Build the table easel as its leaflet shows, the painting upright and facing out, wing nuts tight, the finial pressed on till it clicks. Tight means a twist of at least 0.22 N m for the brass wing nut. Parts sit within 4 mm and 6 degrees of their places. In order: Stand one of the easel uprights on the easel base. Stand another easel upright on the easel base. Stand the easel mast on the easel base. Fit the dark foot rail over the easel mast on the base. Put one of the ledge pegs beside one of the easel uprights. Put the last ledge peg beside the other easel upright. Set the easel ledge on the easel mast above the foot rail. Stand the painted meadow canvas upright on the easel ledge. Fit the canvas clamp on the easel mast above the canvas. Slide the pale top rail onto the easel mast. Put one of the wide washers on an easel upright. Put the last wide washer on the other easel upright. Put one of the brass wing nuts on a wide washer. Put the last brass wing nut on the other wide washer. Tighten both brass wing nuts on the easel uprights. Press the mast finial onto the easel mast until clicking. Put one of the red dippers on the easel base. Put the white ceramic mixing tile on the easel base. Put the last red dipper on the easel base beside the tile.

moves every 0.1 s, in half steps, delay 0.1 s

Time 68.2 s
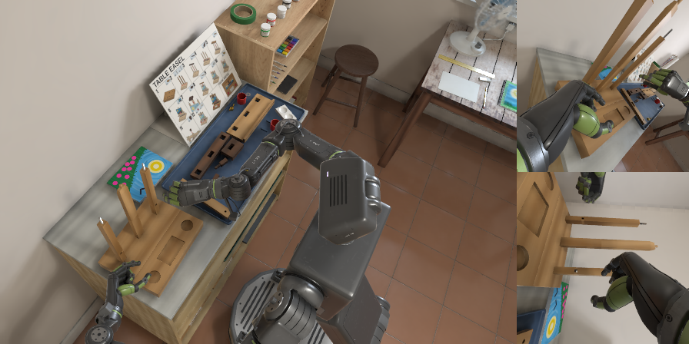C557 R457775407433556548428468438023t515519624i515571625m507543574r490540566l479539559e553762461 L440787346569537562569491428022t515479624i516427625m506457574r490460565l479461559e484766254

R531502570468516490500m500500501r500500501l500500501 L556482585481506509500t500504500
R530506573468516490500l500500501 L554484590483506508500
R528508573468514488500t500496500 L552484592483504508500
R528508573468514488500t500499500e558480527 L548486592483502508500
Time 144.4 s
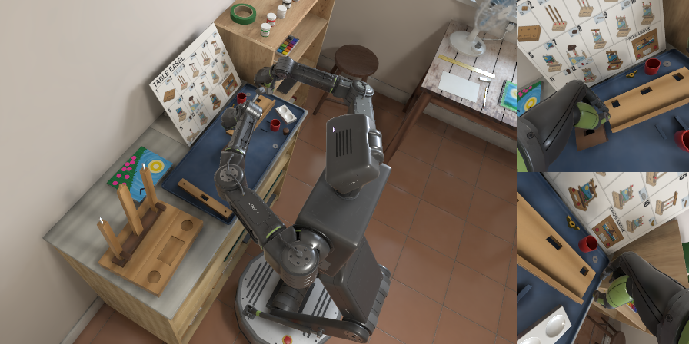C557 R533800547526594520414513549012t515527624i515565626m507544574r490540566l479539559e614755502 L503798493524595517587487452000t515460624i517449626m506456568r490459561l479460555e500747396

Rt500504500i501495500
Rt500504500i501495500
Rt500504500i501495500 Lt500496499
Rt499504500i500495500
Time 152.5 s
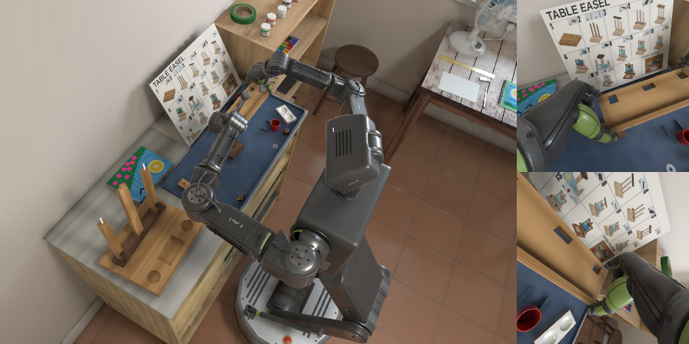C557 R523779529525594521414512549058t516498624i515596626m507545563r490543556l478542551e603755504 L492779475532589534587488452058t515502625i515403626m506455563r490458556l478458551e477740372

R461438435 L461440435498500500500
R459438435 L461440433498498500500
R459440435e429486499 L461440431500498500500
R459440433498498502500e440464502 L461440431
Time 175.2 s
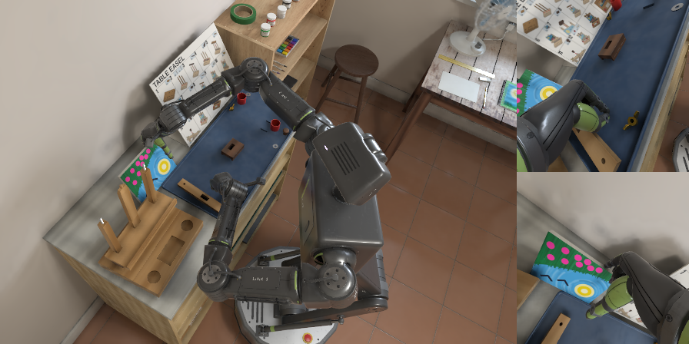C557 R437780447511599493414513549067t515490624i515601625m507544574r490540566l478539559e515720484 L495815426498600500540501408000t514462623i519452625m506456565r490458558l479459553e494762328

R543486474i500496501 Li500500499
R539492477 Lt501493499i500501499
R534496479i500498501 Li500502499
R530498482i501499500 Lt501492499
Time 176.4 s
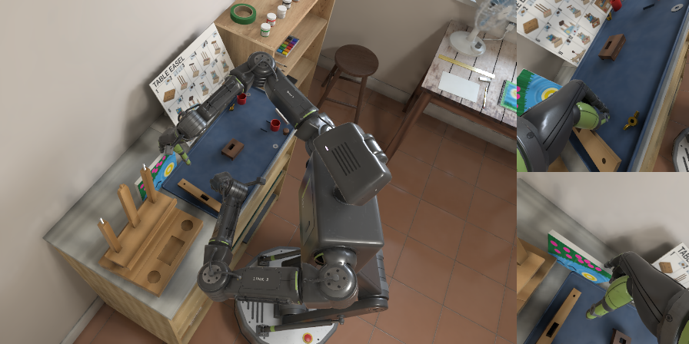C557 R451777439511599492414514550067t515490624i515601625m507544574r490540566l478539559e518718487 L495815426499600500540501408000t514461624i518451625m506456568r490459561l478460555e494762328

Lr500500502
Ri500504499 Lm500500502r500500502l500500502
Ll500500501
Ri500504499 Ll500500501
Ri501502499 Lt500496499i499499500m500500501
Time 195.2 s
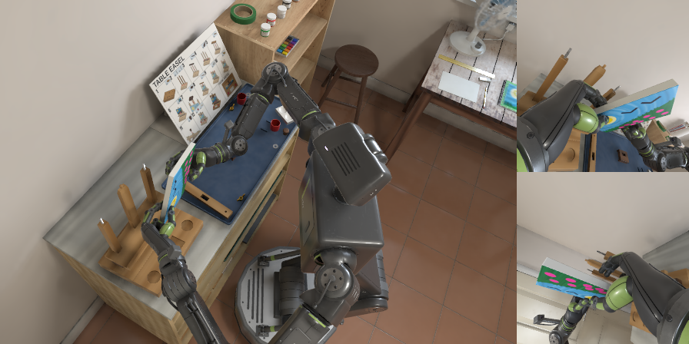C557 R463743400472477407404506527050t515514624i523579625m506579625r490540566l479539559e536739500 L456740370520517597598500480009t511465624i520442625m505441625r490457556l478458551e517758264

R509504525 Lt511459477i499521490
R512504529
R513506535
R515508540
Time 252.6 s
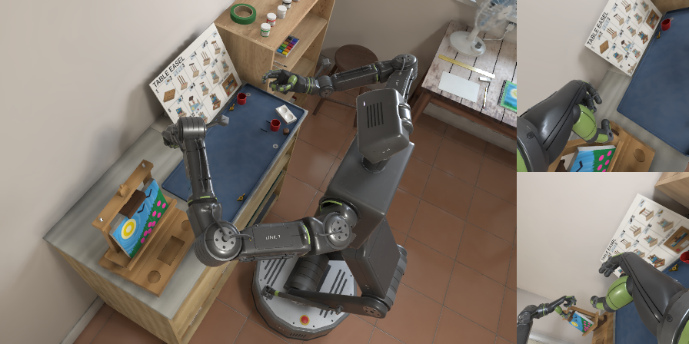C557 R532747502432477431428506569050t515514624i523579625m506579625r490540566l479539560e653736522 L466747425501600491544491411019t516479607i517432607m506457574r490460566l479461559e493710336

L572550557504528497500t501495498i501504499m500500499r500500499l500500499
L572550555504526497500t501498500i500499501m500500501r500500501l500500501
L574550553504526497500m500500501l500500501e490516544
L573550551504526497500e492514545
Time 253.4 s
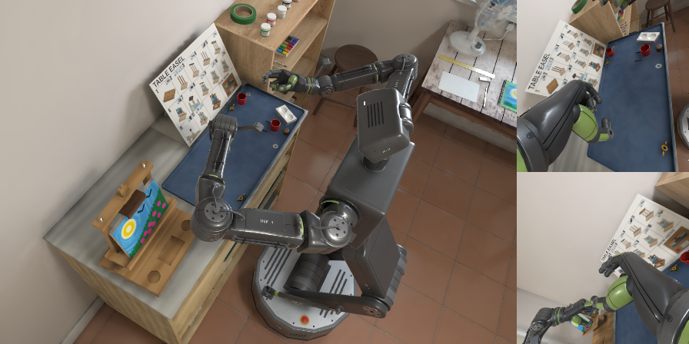C557 R532747502432477431428506569050t515514624i523579625m506579625r490540566l479539560e653736522 L498771451501600494505494400018t517476607i517430608m506457574r490460566l479461560e488719357

L571554547504524499500
L571556547504526499500e504530564
L571556547504526499500e509530567
L571554547504524499500e513534569
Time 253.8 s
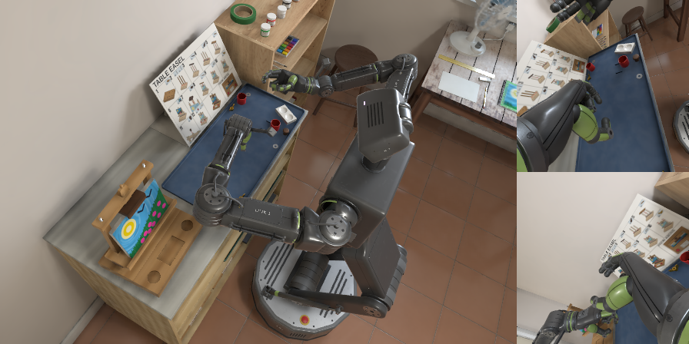C557 R532747502432477431428506569050t515514624i523579625m506579625r490540566l479539560e653736522 L513784463501600496484496401018t517476607i517430608m506457574r490460566l479461560e489726371

L571556547504524499500
L569556547504524499500
L567556548504524499500
L563554546504522501500
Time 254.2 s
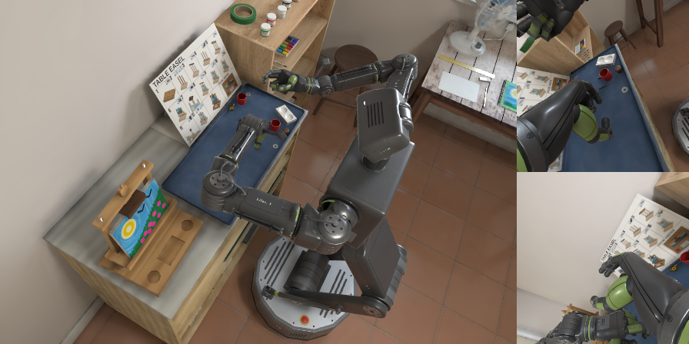C557 R532747502432477431428506569050t515514624i523579625m506579625r490540566l479539560e653736522 L529797475501600497466498406018t517476607i517430608m506457574r490460566l479461560e493736386

L556546539504520501500
L547536532502516500500e528526545
L531526522502512500500
L520514514
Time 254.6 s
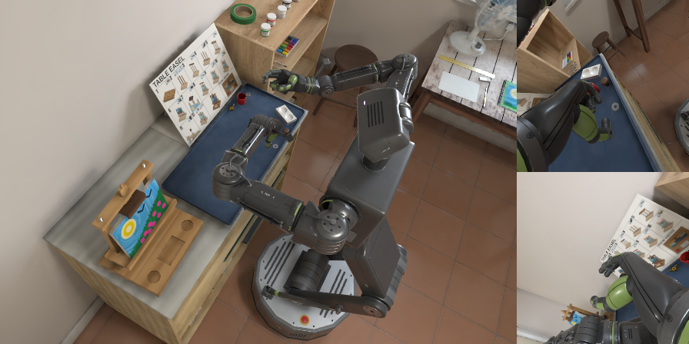C557 R532747502432477431428506569050t515514624i523579625m506579625r490540566l479539560e653737522 L540807484500600498453499412018t517476607i517430608m506457574r490460566l479461560e499743396

L511504505502502500500
hold
hold
hold
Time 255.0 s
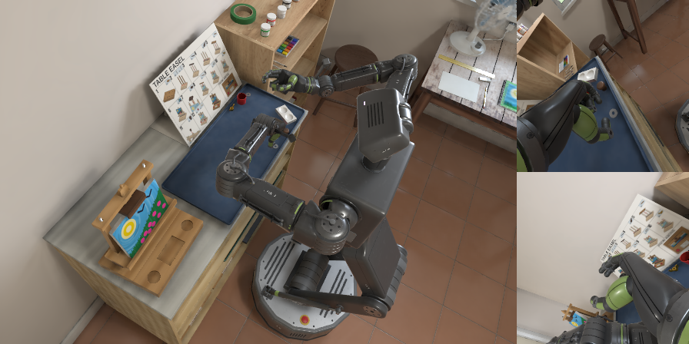C557 R532747502432477431428506569050t515514624i523579625m506579625r490540566l479539560e653737522 L542808485500600499452499413018t517476607i517430608m506457574r490460566l479461560e500744397

hold
hold
hold
L497498496
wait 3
L504512497
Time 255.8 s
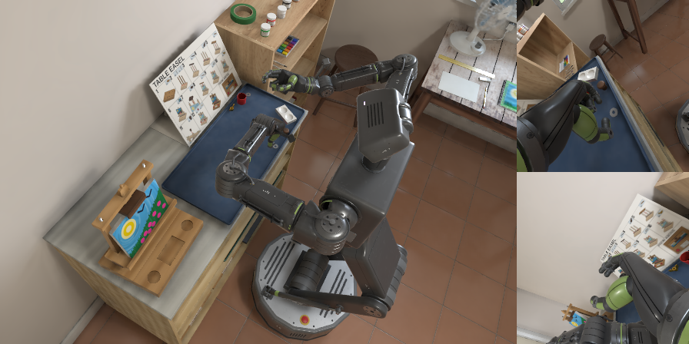C557 R532747502432477431428506569050t515514624i523579625m506579625r490540566l479539560e653737522 L541808485500600499452500412018t517476607i517430608m506457574r490460566l479461560e500744397

L506526497
L506534497502500502500
L504536499
L502528500
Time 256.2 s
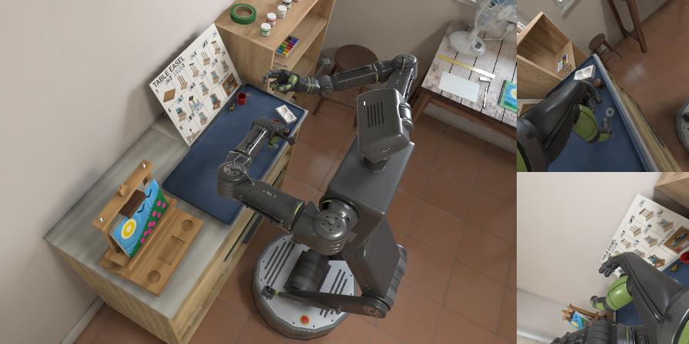C557 R532747502432477431428506569050t515514624i523579625m506579625r490540566l479539560e653737522 L542815485499600500452500413018t517476607i517430608m506457574r490460566l479461560e501748398

L502520498
L502512498
L500508498
hold
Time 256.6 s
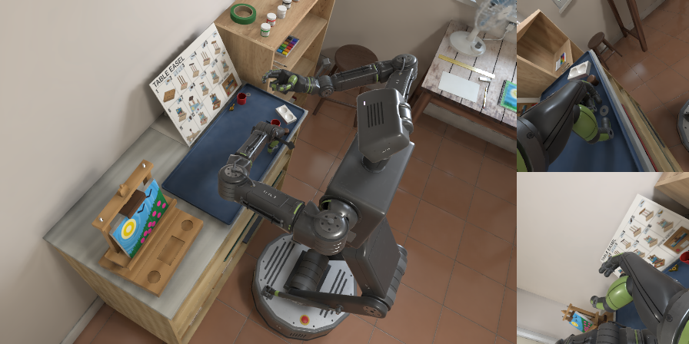C557 R532747502432477431428506569050t515514624i523579625m506579625r490540566l479539560e653737522 L542819486499600500452500412018t517476607i517430608m506457574r490460566l479461560e502750398

L499502496
Lt499500499
hold
Lt500495500i500504501
L499502496500500500500
Li500505500
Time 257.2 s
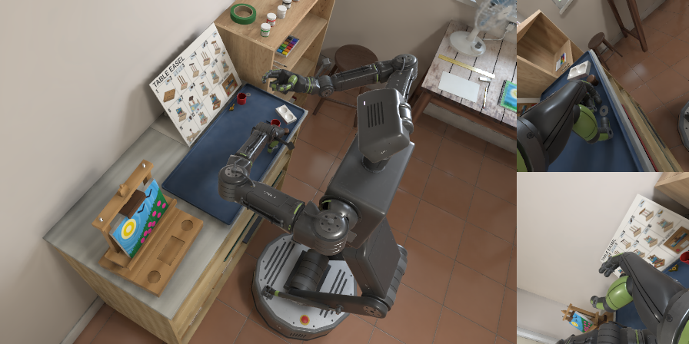C557 R532747502432477431428506569050t515514624i523579625m506579625r490540566l479539560e653737522 L542819486500600501452500413013t517473606i517433607m506457574r490460566l479461560e502750398

Li500505500
Lt500499500
Lt500498500i500504500
Lt500497500i500504501
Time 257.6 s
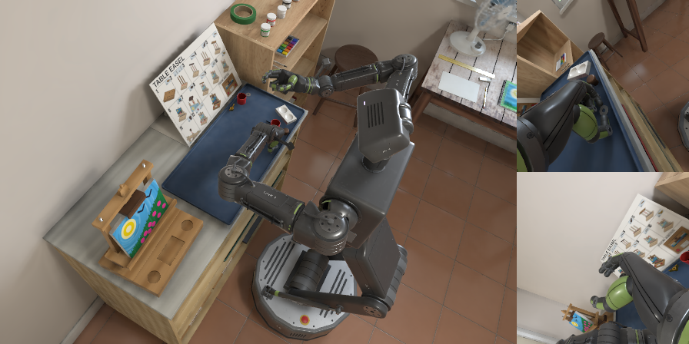C557 R532747502432477431428506569050t515514624i523579625m506579625r490540566l479539560e653737522 L542819486500600501452500413009t517471606i518437607m506457574r490460566l479461560e502751398

Lt500496500i500504501
Lt500501500i500501500
Lt501498498i501502498m500500498r500500499l500500498
L499502496t501497498i501503498m500500497r500500497l501500497
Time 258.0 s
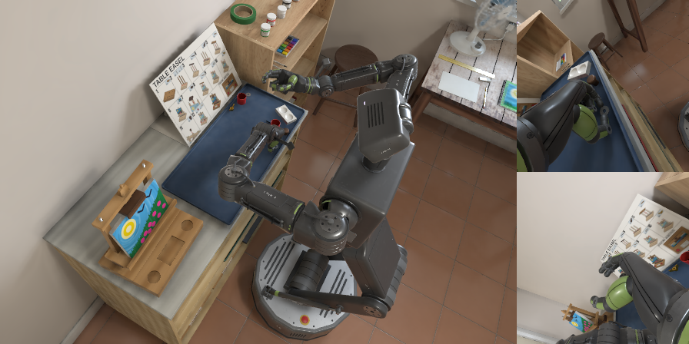C557 R532747502432477431428506569050t515514624i523579625m506579625r490540566l479539560e653737522 L542819486500600501452500413008t517470606i518439607m506457574r490460566l479461560e502751398

L501498496t501496499m500500497
L501492496i500504499m500500497r500500497l501499497
L501486496m500500497r500500497
L500480498m500500497r500500497l500500498
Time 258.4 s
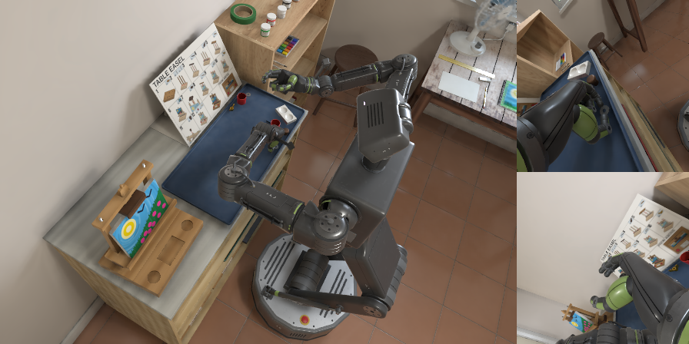C557 R532747502432477431428506569050t515514624i523579625m506579625r490540566l479539560e653737522 L542818486499600500452500412007t518469607i518438608m506457570r490460562l479460556e501750398

L500478498t500498498m500500497r500500497l500500498
L502474498t500499499i501503499r500499498l500499498
L501472496l500499499
L499472496r500499500l500500501
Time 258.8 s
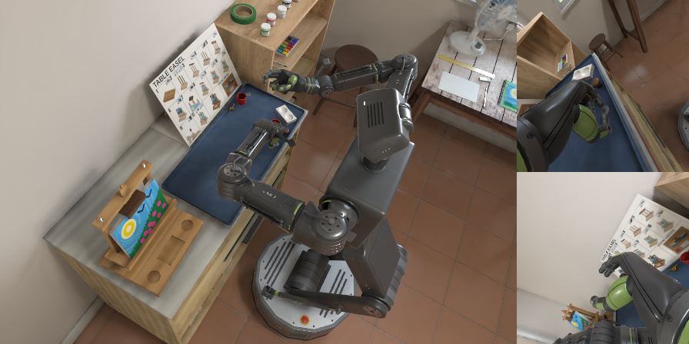C557 R532747502432477431428506569050t515514624i523579625m506579625r490540566l479539560e653737522 L542813486499600501451500413007t518469607i518438608m506457567r490459559l479460553e501747397

L500478498m500500501r499499501
L500482498
hold
L502496498
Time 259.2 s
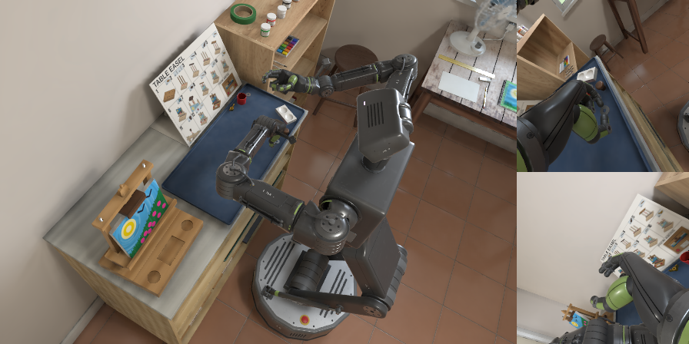C557 R532747502432477431428506569050t515514624i523579625m506579625r490540566l479539560e653737522 L542810486499600501452500413007t518469607i518438608m506457568r490459560l478460555e500745397

hold
hold
L483484480500496500500
L465468462498492498500
L451458450496488499500
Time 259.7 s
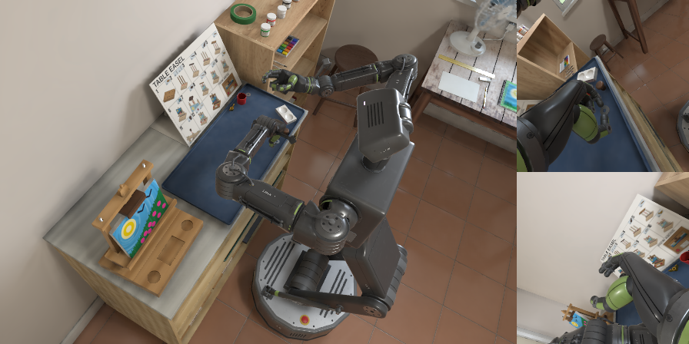C557 R532747502432477431428506569050t515514624i523579625m506579625r490540566l479539560e653737522 L540807483500600500453500412007t518469607i518438608m506456568r490458560l478460555e497743393

L444452441496486499500
L441446437496486499500
L439444437496486499500
L439444437496484499500t500498499i500504498e476462428
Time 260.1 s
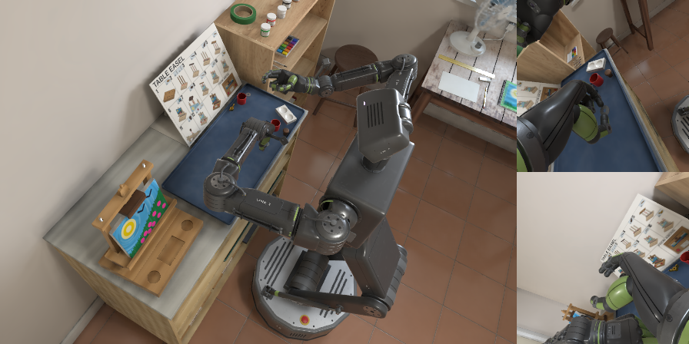C557 R532747502432477431428506569050t515514624i523579625m506579625r490540566l479539560e653737522 L527797470501600497463498407007t518469607i518438608m506456568r490458560l478460555e490736377

L439444435496484499500m500499499l500500499e482458428
L439444437498484498500r500500499
L439446435498482498500t500497498m500499498r500499498l500499498
L437440436498482500500
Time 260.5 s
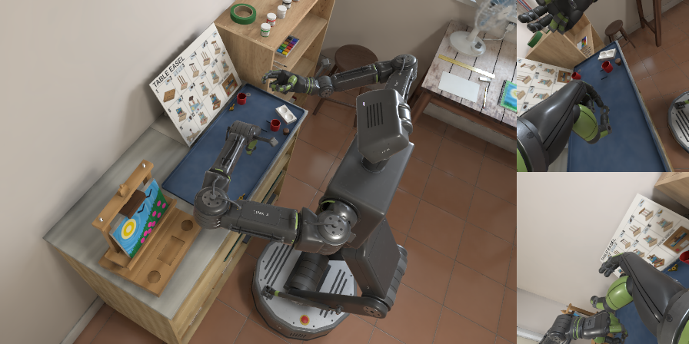C557 R532747502432477431428506569050t515514624i523579625m506579625r490540566l479539560e654737522 L514785456503600496475497403008t517469607i518438608m506456567r490458559l478460554e487729360

L439446437498482498500i501505498m500500498
L439444437498482498500t500498499i501504498r500500499e503476431
L439444437498482500500l501500500e508474434
L439444435500480500500t500499499m500500501r500500501e512478436
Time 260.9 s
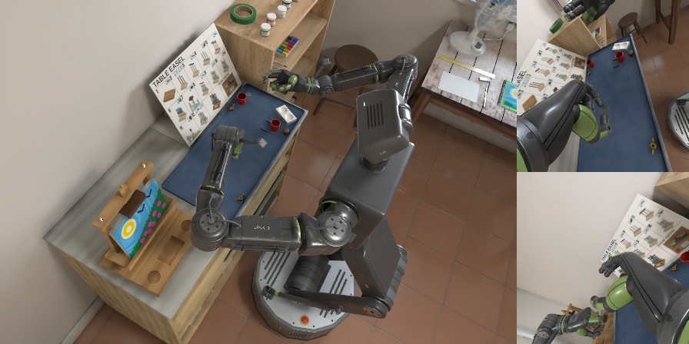C557 R532746502432477431428506569050t515514624i523579625m506579625r490540566l479539560e653736522 L500772442504600495489496401008t517469607i518438608m506455565r490458558l478459553e488723343

L441446435500480500500i500503499m500501502l501501501e514484438
L439442435500480500500m500501503r500501502e516484439
L437444434500478500500l500500502e517486447
L437446434500478500500e518492449
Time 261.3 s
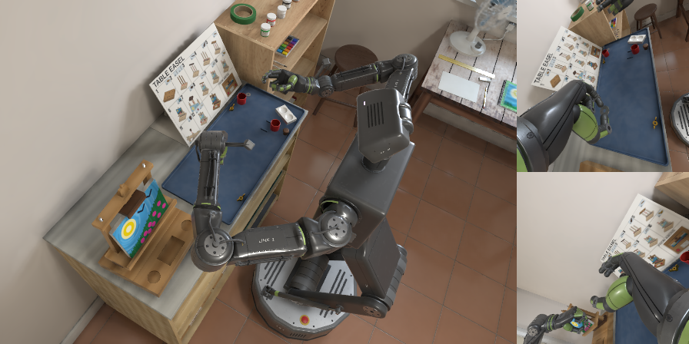C557 R532747502432477431428506569050t515514624i523579625m506579625r490540566l479539560e653736522 L487760428505600497505496400007t517469607i518438608m506456567r490458559l479460554e492720329

L437446434500476500500e518490455
L437448434500476500500e519490459
L437448434500476500500e517492463
L437450434502474502500e516492470
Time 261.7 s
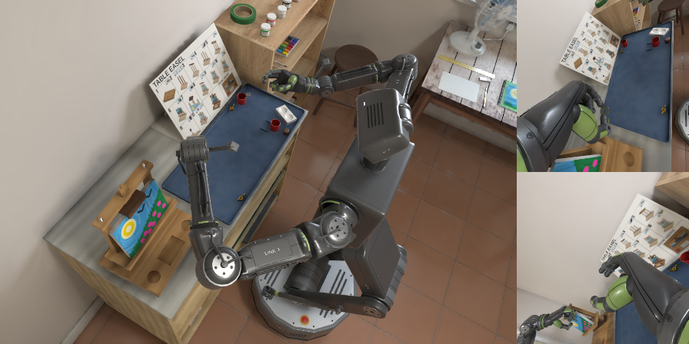C557 R532747502432477431428506569050t515514624i523579625m506579625r490540566l479539560e653736522 L473749413506600498523497403007t517469607i518438608m506456568r490459560l478459555e496719320

L435452434502472502500e516492472
L435456434500472500500e513494478
L433456432500472502500e510492485
L431460432500472502500e510492487
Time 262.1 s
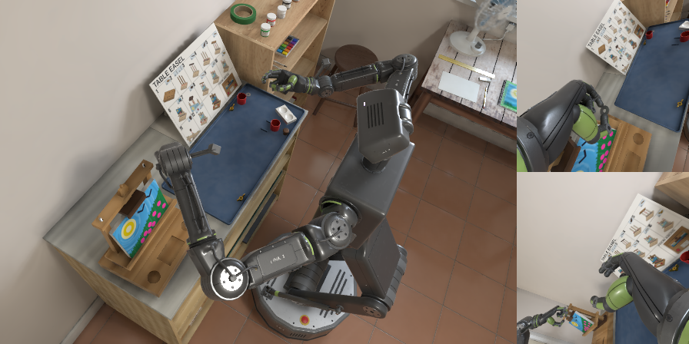C557 R532747502432477431428506569050t515514624i523579625m506579625r490540566l479539560e653736522 L458739398506600501543498410007t517469607i518438608m506456568r490459560l478459555e499717314

L431462432500470502500e509488491
L431466434500468502500
L429468433500468502500
L426474431498468502500
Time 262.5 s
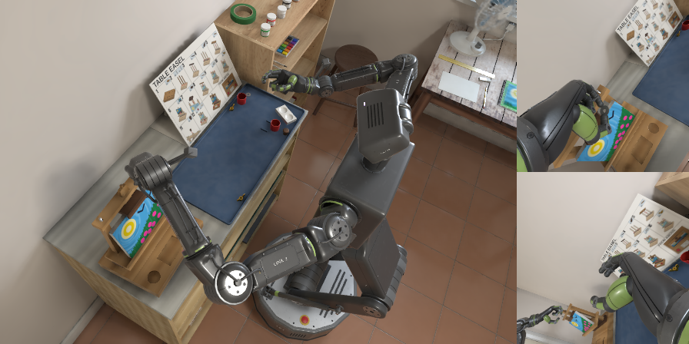C557 R532747502432477431428506569050t515514624i523579625m506579625r490540566l479539560e653736522 L443731383505600503563499422007t517469607i518438608m506456568r490459560l478459555e501715313

L427476433497466504500
L425480433497466504500
L425484435497466504500t500498499i501504498l501500499
L429490439497468504500t500497499i501505498m500499499r500499499e493482523
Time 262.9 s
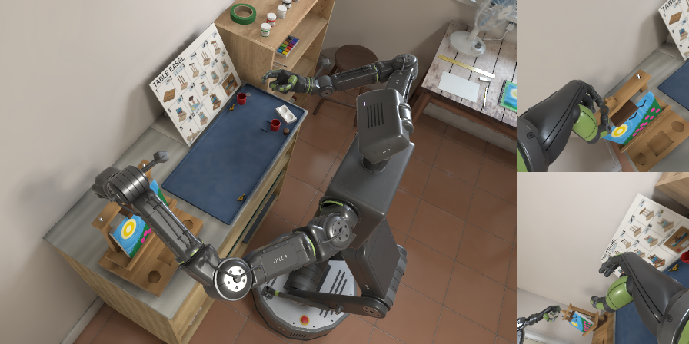C557 R532747502432477431428506569050t515514624i523579625m506579625r490540566l479539560e653736522 L426727368503600502580499441007t517469607i518438608m506456568r490459560l478459555e499713317

L439500448497472504500i501506497m500499498r500499498l500500498
L459514465497482504500t500496498
L482528484498490502500m500500498
L495524495t501497498i501505498
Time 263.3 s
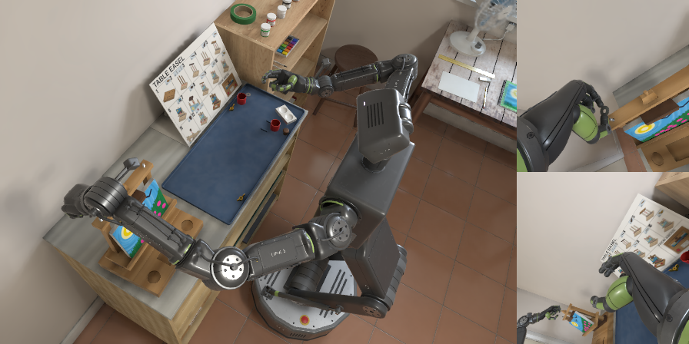C557 R532747502432477431428506569050t515514624i523579625m506579625r490540566l479539560e653736522 L414729358501600500590500456008t517470607i518439608m506455566r490458558l478459553e498712319

L502518498i501504498m500500501
L504508499r500500501l501500501
L502500502m500500502
Lr500501502
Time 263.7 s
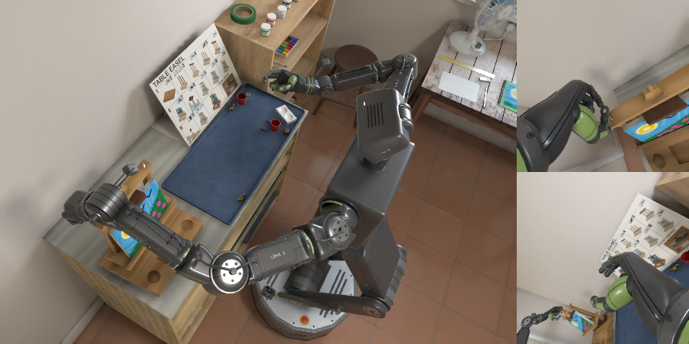C557 R532747502432477431428506569050t515514624i523579625m506579625r490540566l479539560e653736522 L414732357500600500590500457008t517470607i518439608m506456566r490458559l478459553e498714318

hold
hold
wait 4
L504498501
hold
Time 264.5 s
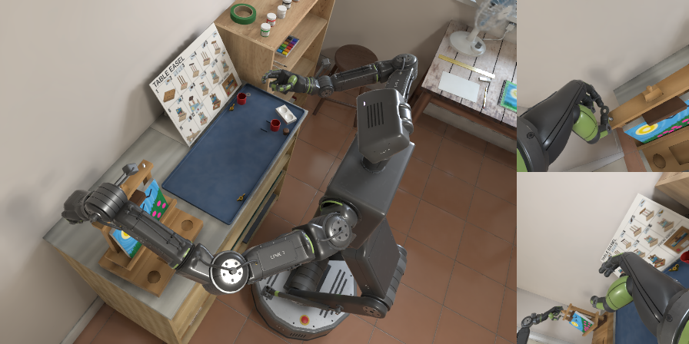C557 R532747502432477431428506569050t515514624i523579625m506579625r490540566l479539560e653736522 L414732358500600500590500457008t517470607i518439608m506456567r490459560l479459554e498714318

hold
hold
L511498492
L519500489
L517498490
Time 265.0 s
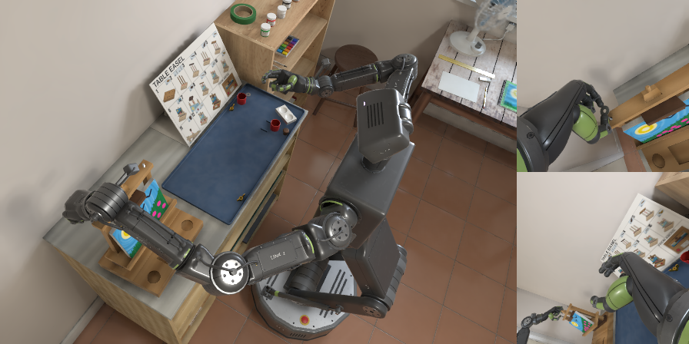C557 R532747502432477431428506569050t515514624i523579625m506579625r490540566l479539560e653736522 L415733357500600500590500457008t517470607i518439608m506456567r490459560l479459554e499714316

L511498492
hold
hold
hold
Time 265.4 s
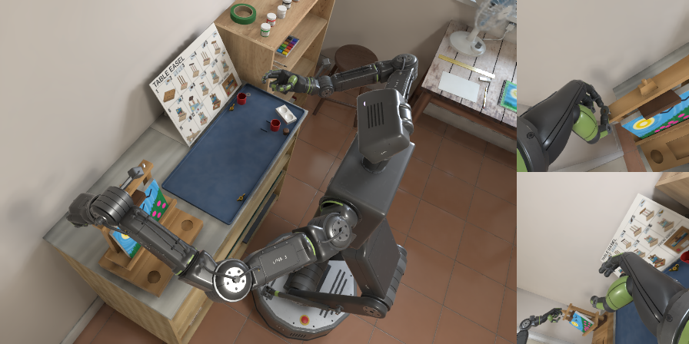C557 R532747502432477431428506569050t515514624i523579625m506579625r490540566l479539560e653736522 L417733356500600500590500457008t517470607i518439608m506456567r490459560l479459554e500715314

L504498499
hold
hold
hold
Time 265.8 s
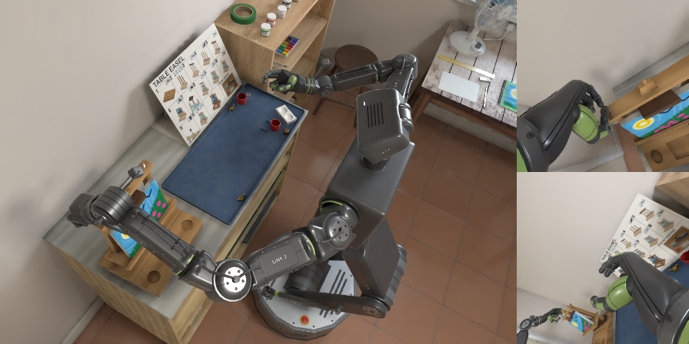C557 R532747502432477431428506569050t515514624i523579625m506579625r490540566l479539560e653736522 L417733356500600500590500457008t517470607i518439608m506456567r490459560l479459554e500715314

hold
L500504498
L500510498
L502512498
L502512500
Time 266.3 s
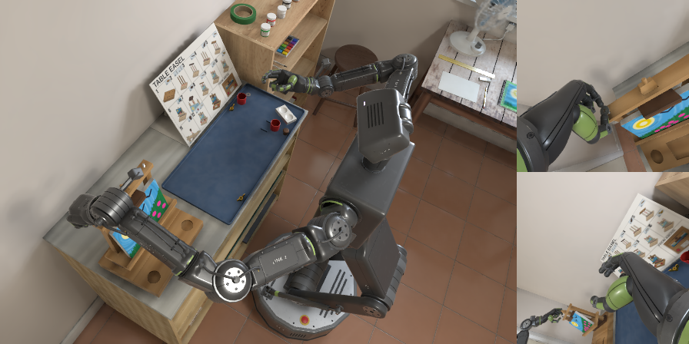C557 R532747502432477431428506569050t515514624i523579625m506579625r490540566l479539560e653736522 L417735356500600500590500457008t517470607i518439608m506456567r490459560l479459554e500716314

L502512500
L504512499
hold
L502500498
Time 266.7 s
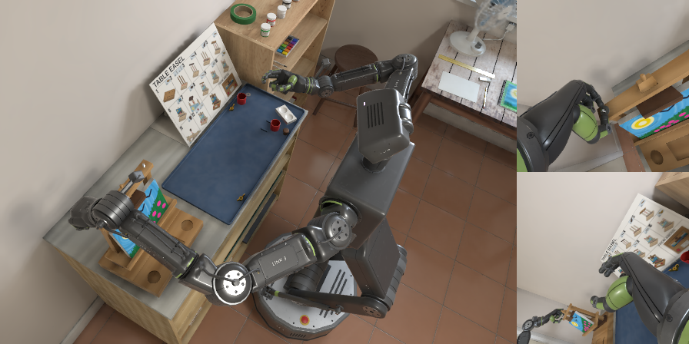C557 R532747502432477431428506569050t515514624i523579625m506579625r490540566l479539560e653736522 L417738356500600500590500457008t517470607i518439608m506456567r490459560l479459554e500717313

hold
hold
hold
Lt500498499i500503499m500500501l500500501
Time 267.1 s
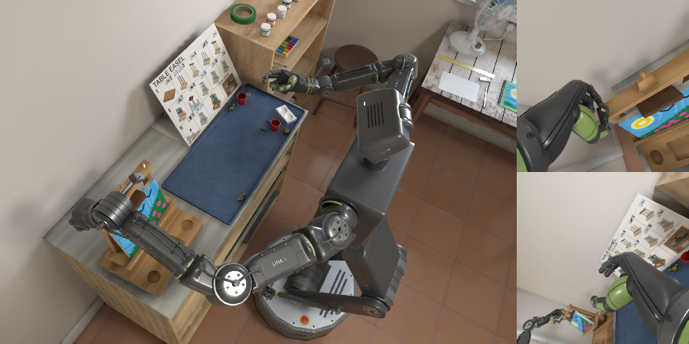C557 R532747502432477431428506569050t515514624i523579625m506579625r490540566l479539560e653736522 L417738356500600500590500457008t517469607i518438608m506456567r490459560l479459554e500717313

Lt500499499i500501499
Lt500501500i500499500m500500499l500500499
Lt500503500i500497500m500500499l500500499
Lt500505500i500495500
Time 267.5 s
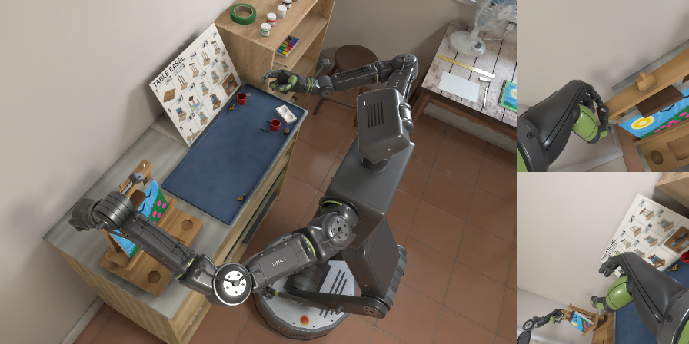C557 R532747502432477431428506569050t515514624i523579625m506579625r490540566l479539560e653736522 L417738356500600500590500457009t517471607i518438608m506456567r490459560l478459554e500717313

Lt500506501i499492500m500500503r500500502l500500502
Lt500504500i499492500m500501505r500501503l500500503
Li499494500m500501505r500501504
Lt500500499i499498500m500500504
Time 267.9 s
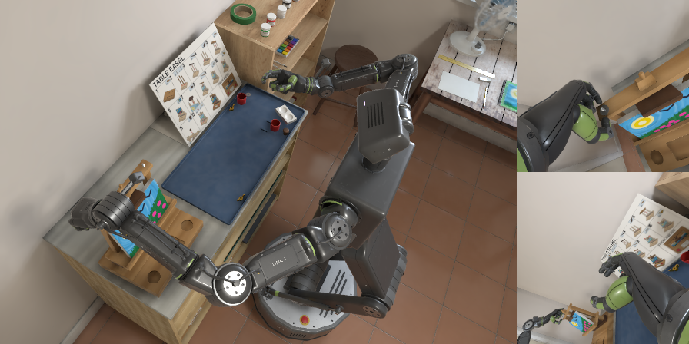C557 R532747502432477431428506569050t515514624i523579625m506579625r490540566l479539560e653736522 L417738356500600500590500457019t517476607i517428608m506457571r490460563l478460556e500717313

L502490500i500501500r500500502l500500502
L502478500i500502500m500500502r500500502
L504464499i500502500
L504454499l501501501
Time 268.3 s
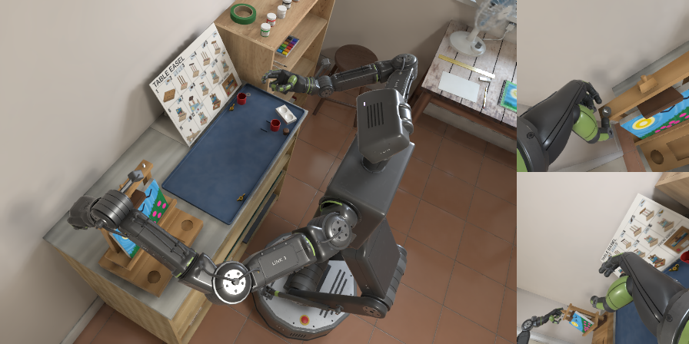C557 R532747502432477431428506569050t515514624i523579625m506579625r490540566l479539560e653736522 L417734355500600500590500457018t517476606i517430608m506457574r490460566l478460558e500716314

L502456502l501501501
L502464500e500476514
L502478500
hold
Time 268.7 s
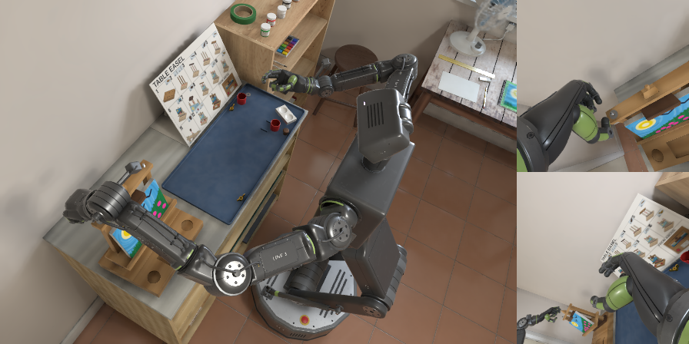C557 R532747502432477431428506569050t515514624i523579625m506579625r490540566l479539560e653736522 L417726356500600501590500457017t517476606i517430608m506457574r490460566l479461559e500711317

hold
hold
hold
R497500506507502493500t500505500i500495500m500495500
R494502513514504486500
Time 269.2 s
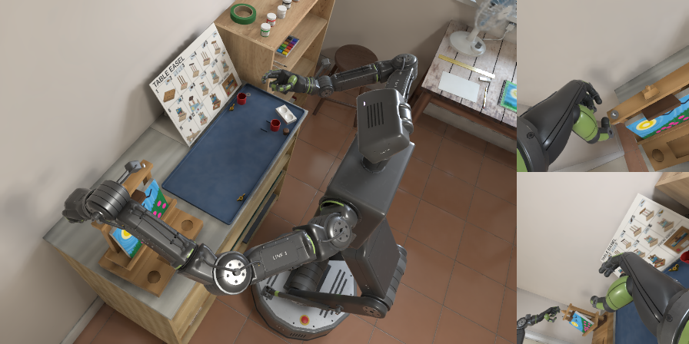C557 R531747502431480431429506570048t516515624i523578625m506578625r490540566l479539560e653736522 L417726356500600500590500457017t517476606i517430608m506457574r490460566l479461559e499711317

R490504519520504481500t499505500i500495500m500495500
R487508522523506479500t499504500i500495500m500495500
R485508526527508476500t500504500i500495500m500495500
R486508528527508476500t500504500i500495500m500495500
